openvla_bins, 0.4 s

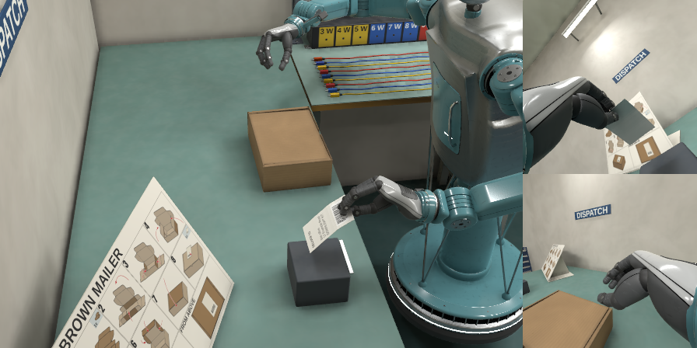R 39 -301 1737, -4 96 -29, -90 -16 -40, 21, tips 15 29 124, 21 65 126, 4 65 125. L 166 70 1240, -89 42 17, 43 69 58, 0, tips 15 -43 123, 21 -54 125, 4 -54 125. Base. Camera 1753, -1 -81 -59

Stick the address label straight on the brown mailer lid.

123 143 123 178 82 112 55 128 128 128 128 128 128 128 128 128 116 97 173 128 128 128 0 128 128 128 128 128 128 128 128 128 128 128 128
